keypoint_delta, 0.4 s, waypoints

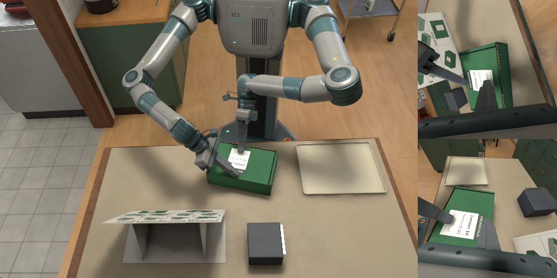R -8 1035 678, 62 76 -18, -28 0 -96, 0. L 24 1036 785, -16 81 -56, 24 58 78, 0. Base. Camera 1138, -8 77 63, 100 10 0

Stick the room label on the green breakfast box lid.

R500504499501500503498500495 L501508501499501500499502500 B500500500
